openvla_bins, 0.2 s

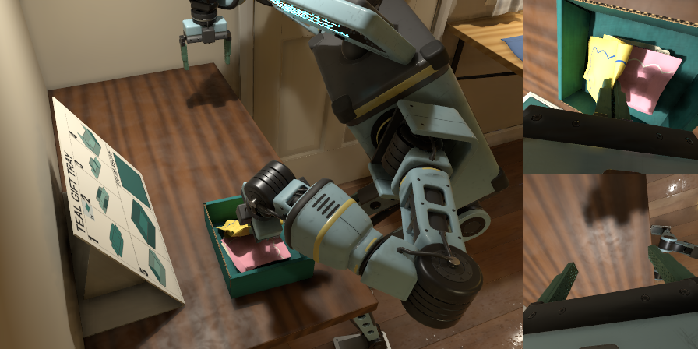R -155 -317 1385, -2 76 65, 94 -20 27, 109. L -16 109 1030, -15 42 90, 29 89 -36, 2. Base. Camera 823, 2 -76 -65

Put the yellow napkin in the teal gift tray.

128 128 128 128 128 128 252 130 135 125 133 127 129 0 128 128 128
